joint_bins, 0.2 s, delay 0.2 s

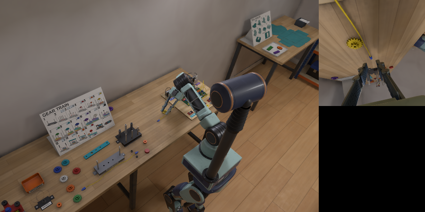R joints 4 71 -43 78 70 97 17, 518 -91 76, -8 71 -69, -99 -13 -1, 32. Torso joints 394. Base. Camera -335 851 1384, 49 -51 -71, -64 -76 9

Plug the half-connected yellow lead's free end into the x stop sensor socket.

127 126 131 138 133 122 117 59 128 128 128 128
